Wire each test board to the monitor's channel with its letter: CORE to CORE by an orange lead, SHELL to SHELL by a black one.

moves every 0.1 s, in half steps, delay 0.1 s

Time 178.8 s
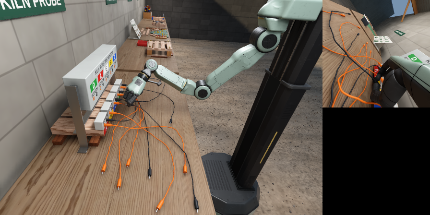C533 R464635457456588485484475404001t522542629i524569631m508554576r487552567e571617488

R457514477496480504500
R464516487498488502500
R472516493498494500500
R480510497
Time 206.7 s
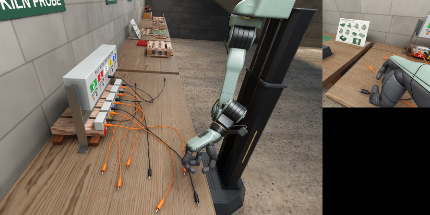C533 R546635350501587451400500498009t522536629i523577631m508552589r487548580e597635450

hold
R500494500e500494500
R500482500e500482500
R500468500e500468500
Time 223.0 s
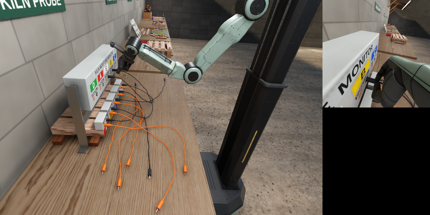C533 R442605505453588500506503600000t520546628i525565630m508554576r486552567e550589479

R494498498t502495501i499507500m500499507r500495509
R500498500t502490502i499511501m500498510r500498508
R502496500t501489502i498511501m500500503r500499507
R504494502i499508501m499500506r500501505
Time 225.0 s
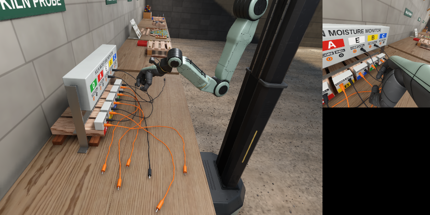C533 R482610460459588476452501588010t522536629i524577630m508552589r487549580e591605476

R562534424498472500500
R562534424498472500500
R560536424498472500500
R560538422498472500500
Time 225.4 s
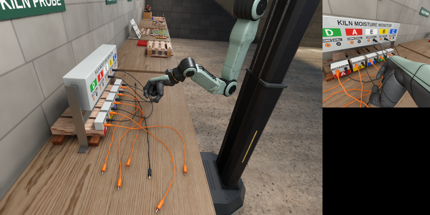C533 R496618443464588468435501576010t522536629i524577630m508552589r487549580e604606481

R560540422500472500500
R558540421500472500500
R558540421498472498500
R558540421498472498500
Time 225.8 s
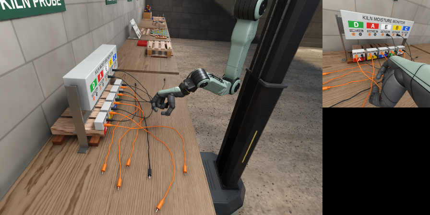C533 R510626425471588462421500561010t522536629i524577630m508552589r487549580e612606487

R556540421498472500500
R554538421498472500500
R554538421498472500500
R554538419498472498500
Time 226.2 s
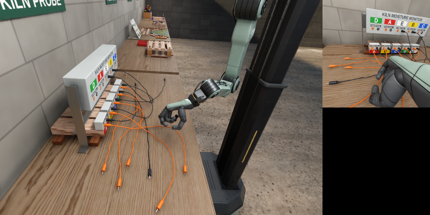C533 R523635408479588457410500543010t522536629i524577630m508552589r487549580e613606491

R552538419498472498500
R550536419498472500500
R546532425500474500500
R540528433500476500500
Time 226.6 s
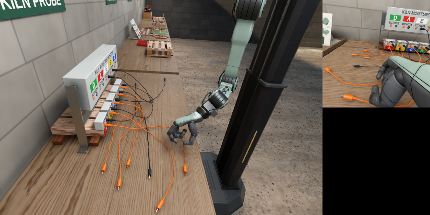C533 R535643390488588453403500524010t522536629i524577630m508552589r487549580e611606490

R527520451498482498500
R515512470498490498500
R506504486
R502502496500498500500
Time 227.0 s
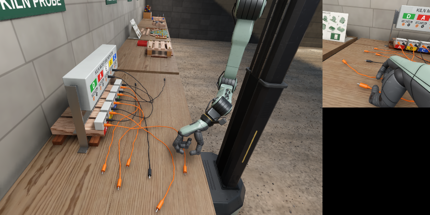C533 R540646381494588452401500513010t522536629i524577630m508552589r487549580e609606487

hold
hold
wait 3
R498508490
R497520476500498500500
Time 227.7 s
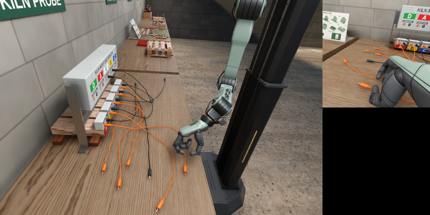C533 R540646381494588452401500513010t522536629i524577630m508552589r487549580e609606487

R493532464498496500500
R491540458
R493538466500498500500
R497532480t500501500i500498500
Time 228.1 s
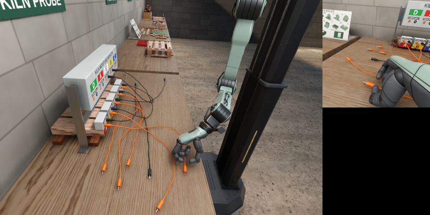C533 R539653374495587452401500511010t522536629i524577630m508552589r487549580e606606481

R498524492t500504500i500495500
R500516498
Rt500504500i501495500
R500504502i501495500
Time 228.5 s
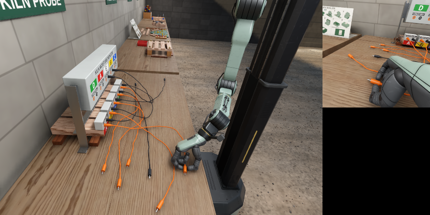C533 R539658371495587452401500510005t523538629i524573631m508552589r487549580e605606478

Ri501495500
Ri500495500
Rt500501499i500498499
Rt500506497i501494496m500500497r500500497
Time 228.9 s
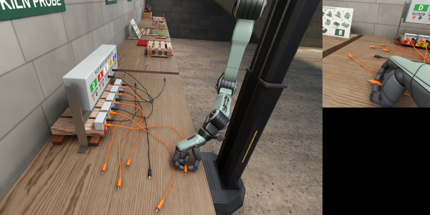C533 R539658371495587452401500510001t523540629i524569631m508552589r487549580e605606478

Rt501512494i502489493m501500496r500500496
Rt501512494i502489493
Rt501513494i502488494m500500496r500500497
R500498502t501512495i502489495m500500496r500500497
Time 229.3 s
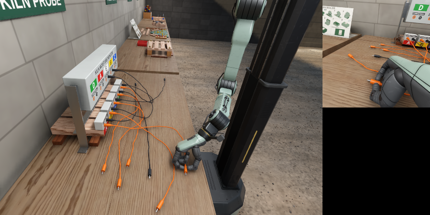C533 R539659371495587452401500510000t523541627i525567630m508552585r487549576e605606478

R500492502t500511496i502490495m500500496r500500497
R498482500t501509497i502492496m500500496r500500497
R496470502500504500500t500505498i501495498m500500496r500501497
R492460506500510500500t500504498i500496498r500501497
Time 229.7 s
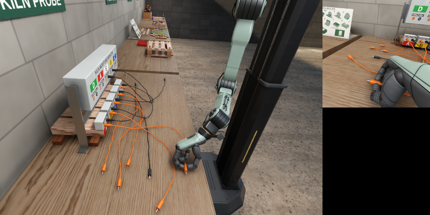C533 R538656371495587452401500511000t522541628i525567630m508552580r487549572e605606479

R484452510500516500500i500496498m500501497r500501497
R472452515502522498500t501505498r500501497
R459456519502530498500t501506498i501494497
R449458525502534498500t501507497i501493496m500501499r500501498
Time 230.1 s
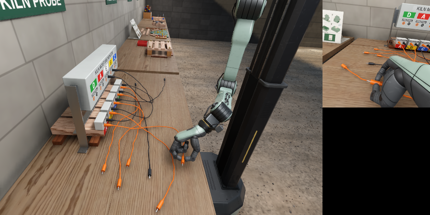C533 R533646374489588453403501525000t522541628i524568631m508553576r487550568e604606476

R443460531504534498500t501508497r500501499
R435460534504534500500t502509496i502492495
R431460538502534500500t502510496i502491495
R427460542502534500500
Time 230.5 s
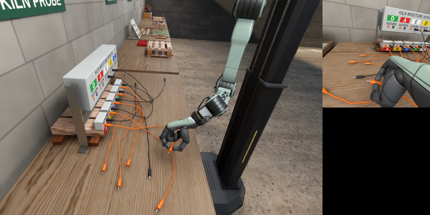C533 R520637381478589459413501549000t522541628i525568630m508554576r487551567e600605469

R427462544502532500500i501490495
R425462546502532500500
R425462548502532500500
R425464550502532500500
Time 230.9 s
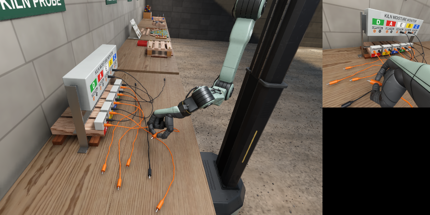C533 R503629392470589466427502569000t523541628i525567630m508554576r487551567e593604462

R427466550500530500500
R429464552500530500500
R429464554502530500500
R431466556502530500500i502491496
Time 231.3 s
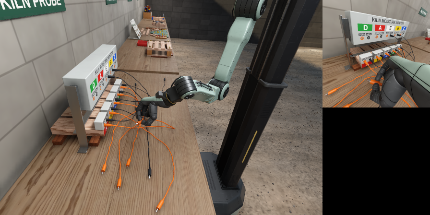C533 R487621404463589474445502584000t523541628i525567630m508554576r487551567e584600456

R432466558500530500500i502490495
R434466560500530500500i502491496
R434466560500530502500t501508496i501492496
R438466564500530502500t501507497i501493497
